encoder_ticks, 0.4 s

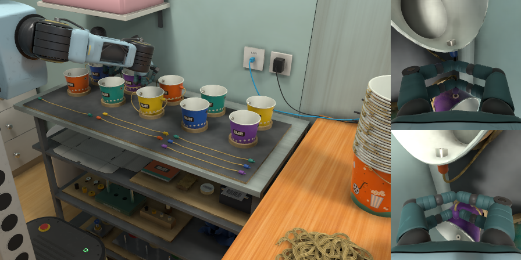R joints 68 21 -84 67 -130 57 58, 655 -85 70, 50 9 -86, -86 8 -50, 0, tips 19 -6 108, 19 7 108, -19 12 109, -19 -13 109. L joints 61 14 -70 64 -148 70 47, 662 95 78, 53 8 -84, 85 -10 52, 0, tips 19 3 110, 19 -7 111, -19 -7 110, -19 7 110. Torso joints 646. Base. Camera -575 -1047 707, 75 44 -50, 51 -86 1
2825,2282,1093,2814,571,2695,2711,0,19,-6,108,19,7,108,-19,12,109,-19,-13,109,2741,2208,1250,2779,359,2843,2585,0,19,3,110,19,-7,111,-19,-7,110,-19,7,110,646,0,0,2048

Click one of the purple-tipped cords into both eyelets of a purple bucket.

2825,2282,1093,2814,571,2695,2711,0,19,-6,108,19,6,108,-19,9,107,-19,-10,107,2743,2198,1248,2772,356,2845,2589,0,19,-1,107,19,0,106,-19,-2,106,-19,1,106,646,0,0,2048
